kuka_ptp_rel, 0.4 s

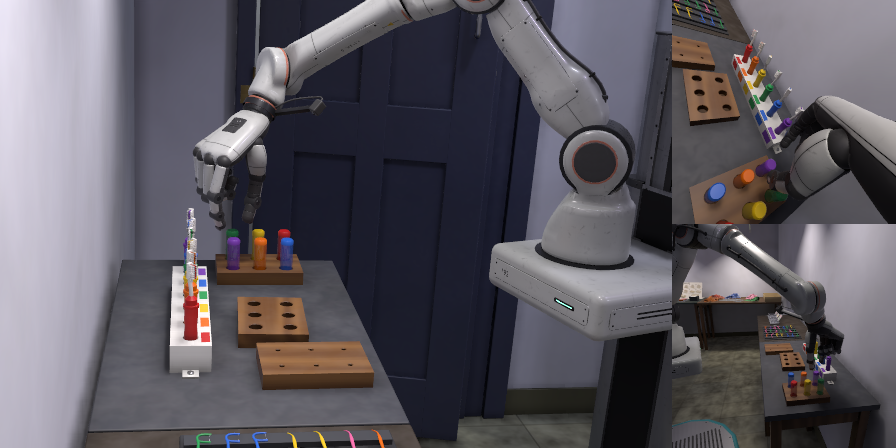R joints 46 34 88 28 63 -112, 587 -352 125, -1 3 -100, 92 40 1, 27, tips 22 33 177, 22 101 178, 9 61 106, -14 57 94, -31 55 84. Torso joints 487. Base. Camera 1148 1167 588, -44 -86 -28, -90 44 6

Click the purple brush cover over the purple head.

PTP_REL {A1 0.29, A2 0.47, A3 1.40, A4 2.14, A5 -2.26, A6 -1.63}
GRIP(26.8)
